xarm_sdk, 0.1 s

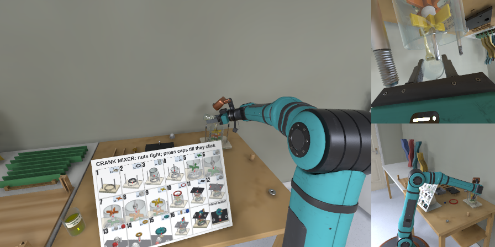R 823 170 950, 38 83 -42, -91 41 0, 43. Base. Camera -66 252 1393, 88 6 -47, 7 -100 -1
arm.set_servo_cartesian([822.7, 170.0, 950.4, 179.7, 65.4, -114.8])
arm.set_gripper_position(332)
base.move(0.0, 0.0, 0.0)

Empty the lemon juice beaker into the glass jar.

arm.set_servo_cartesian([822.4, 166.7, 953.6, 179.4, 73.4, -115.1])
arm.set_gripper_position(257)
base.move(0.0, -0.1, 0.0)
